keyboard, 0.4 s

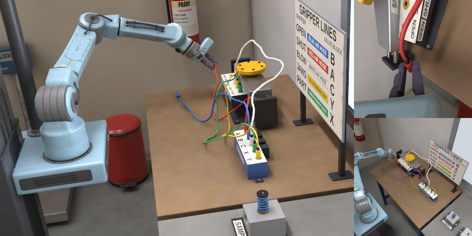R 55 744 1999, 70 70 -10, -67 61 -43, 13. Camera 870, -5 43 90, 99 11 0

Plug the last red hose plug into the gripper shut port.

> a3 r23 s21 k11 q9 l7 x13
